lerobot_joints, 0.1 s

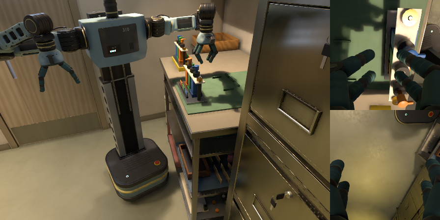R joints 94 94 -69 136 -72 107 134, 302 -330 1093, 0 0 -100, 0 100 0, 112, tips 19 -66 131, 19 66 131, -19 66 131, -19 -66 131. L joints 78 80 -61 119 -83 106 -69, 385 338 1073, 0 0 -100, -32 -95 0, 30, tips 18 24 131, 19 -22 131, -19 -22 131, -19 23 131. Torso joints 718. Base. Camera 1177 -308 1402, -76 39 -52, 48 87 -6
{"right_j1.pos": 93.9, "right_j2.pos": 94.2, "right_j3.pos": -69.2, "right_j4.pos": 135.9, "right_j5.pos": -71.9, "right_j6.pos": 107.1, "right_j7.pos": 134.4, "right_grip.pos": 100, "right_thumb_x.pos": 18.6, "right_thumb_y.pos": -65.8, "right_thumb_z.pos": 131.2, "right_index_x.pos": 18.6, "right_index_y.pos": 65.7, "right_index_z.pos": 131.2, "right_middle_x.pos": -18.6, "right_middle_y.pos": 65.7, "right_middle_z.pos": 131.2, "right_ring_x.pos": -18.6, "right_ring_y.pos": -65.7, "right_ring_z.pos": 131.2, "left_j1.pos": 78.1, "left_j2.pos": 80.4, "left_j3.pos": -60.6, "left_j4.pos": 119.5, "left_j5.pos": -82.8, "left_j6.pos": 106.4, "left_j7.pos": -69.1, "left_grip.pos": 27, "left_thumb_x.pos": 18.3, "left_thumb_y.pos": 23.8, "left_thumb_z.pos": 130.9, "left_index_x.pos": 18.6, "left_index_y.pos": -22.1, "left_index_z.pos": 130.6, "left_middle_x.pos": -18.6, "left_middle_y.pos": -22.1, "left_middle_z.pos": 130.7, "left_ring_x.pos": -18.6, "left_ring_y.pos": 22.7, "left_ring_z.pos": 130.8, "t1.pos": 717.7, "forward.pos": 0.0, "left.pos": 0.0, "turn_left.pos": 0.0}

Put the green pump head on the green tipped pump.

{"right_j1.pos": 93.8, "right_j2.pos": 94.1, "right_j3.pos": -69.2, "right_j4.pos": 135.9, "right_j5.pos": -72.0, "right_j6.pos": 107.1, "right_j7.pos": 134.4, "right_grip.pos": 100, "right_thumb_x.pos": 18.6, "right_thumb_y.pos": -65.8, "right_thumb_z.pos": 131.2, "right_index_x.pos": 18.6, "right_index_y.pos": 65.7, "right_index_z.pos": 131.2, "right_middle_x.pos": -18.6, "right_middle_y.pos": 65.7, "right_middle_z.pos": 131.2, "right_ring_x.pos": -18.6, "right_ring_y.pos": -65.7, "right_ring_z.pos": 131.2, "left_j1.pos": 73.5, "left_j2.pos": 85.5, "left_j3.pos": -62.7, "left_j4.pos": 109.5, "left_j5.pos": -87.9, "left_j6.pos": 101.1, "left_j7.pos": -80.8, "left_grip.pos": 30, "left_thumb_x.pos": 18.3, "left_thumb_y.pos": 24.8, "left_thumb_z.pos": 131.2, "left_index_x.pos": 18.6, "left_index_y.pos": -24.2, "left_index_z.pos": 130.9, "left_middle_x.pos": -18.6, "left_middle_y.pos": -25.1, "left_middle_z.pos": 131.3, "left_ring_x.pos": -18.6, "left_ring_y.pos": 25.2, "left_ring_z.pos": 131.4, "t1.pos": 717.7, "forward.pos": 0.2, "left.pos": -0.1, "turn_left.pos": 0.0}
